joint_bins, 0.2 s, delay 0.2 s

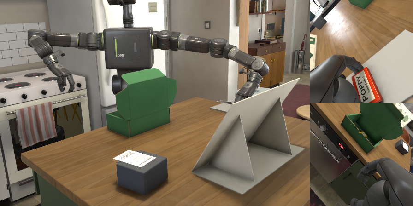R joints 107 64 -112 101 120 -51 -40, 442 -242 153, 0 0 -100, 42 91 0, 43, tips 15 18 124, 23 76 126, 6 76 125, -10 40 66, -22 39 59. L joints 65 74 -82 40 136 -74 -94, 384 645 23, 0 0 -100, -67 74 0, 79, tips 16 1 124, 24 -92 126, 7 -92 125, -10 -40 66, -22 -39 60. Torso joints 379. Base. Camera 1963 363 521, -95 -10 -28, -9 99 -4

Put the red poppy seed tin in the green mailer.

128 128 128 128 128 128 128 114 128 128 128 128 128 128 128 128 128 128 128 128 128 128 128 128 128 128 128 128 128 128 160 130 105 127 127 139 128 127 138 126 128 128 126 128 128 126 128 128 128 128
